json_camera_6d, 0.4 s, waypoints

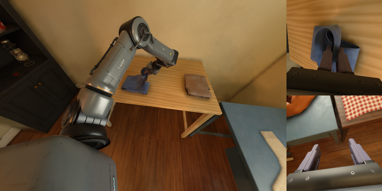R 393 697 74, 55 60 58, -22 77 -60, 71. L 26 -185 811, -50 24 83, 79 53 33, 16. Base. Head 75 52. Camera 1447, 0 -61 -79
{"right": {"position": [0.393, 0.697, 0.074], "rotation": [0.807, -0.205, -0.555, -0.215, 0.772, -0.598], "gripper": 0.071}, "left": {"position": [0.026, -0.185, 0.811], "rotation": [0.359, -0.815, 0.454, 0.785, 0.527, 0.325], "gripper": 0.016}, "base": [0.000, 0.000, 0.000], "head": [1.308, 0.908]}

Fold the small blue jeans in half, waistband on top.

{"right": {"position": [0.393, 0.697, 0.074], "rotation": [0.807, -0.205, -0.555, -0.215, 0.773, -0.598], "gripper": 0.071}, "left": {"position": [0.031, -0.180, 0.815], "rotation": [0.361, -0.815, 0.454, 0.782, 0.529, 0.329], "gripper": 0.010}, "base": [0.000, 0.000, 0.000], "head": [1.306, 0.908]}
